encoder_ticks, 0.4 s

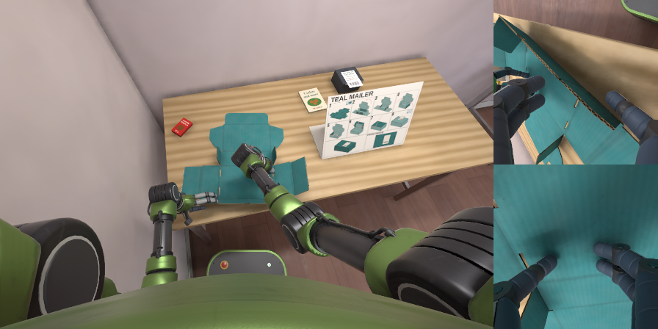R joints -30 16 57 -36 -90 -48, 511 -57 800, 17 2 -98, 5 100 3, 42, tips 0 -30 145, 12 28 146, -12 31 147. L joints 9 -19 101 6 -81 -83, 355 156 847, 22 -69 -69, -21 66 -72, 69, tips 0 44 145, 12 -42 147, -12 -43 146. Torso joints 763. Base. Head 0 64. Camera 88 1 1748, 44 0 -90, 0 -100 0
1708,2235,2694,1634,1029,1501,42,0,-30,145,12,28,146,-12,31,147,2155,1831,3197,2115,1126,1106,69,0,44,145,12,-42,147,-12,-43,146,763,0,0,2048,2047,2776

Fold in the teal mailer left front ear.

1715,2237,2665,1644,1063,1508,57,0,-39,148,12,41,149,-12,31,147,2151,1837,3194,2115,1122,1110,69,0,44,145,12,-43,147,-12,-43,147,761,0,0,2048,2047,2776
